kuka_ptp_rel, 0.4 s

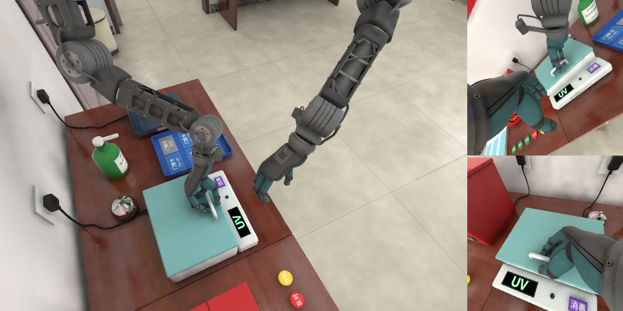R joints 26 -2 -75 67 -7 -75 154, 443 112 110, 31 49 -82, 42 -84 -34, 14, tips 15 31 124, 24 63 126, 6 57 120, -10 41 61. L joints 6 63 -41 107 68 -33 -43, 428 280 193, 19 9 -98, -44 90 0, 62, tips 15 -8 125, 21 -85 125, 4 -85 126, -13 -86 122. Torso joints 594. Base. Camera 771 172 809, -58 0 -81, -1 100 1

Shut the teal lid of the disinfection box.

R: PTP_REL {A1 -0.02, A2 0.01, A3 0.03, A4 0.00, A5 -0.11, A6 -0.01, A7 0.15}
R: GRIP(24.8)
R: SET_middle({middle_x -0.6, middle_y 6.4, middle_z 2.4})
R: SET_ring({ring_x 1.0, ring_y -0.7, ring_z 5.9})
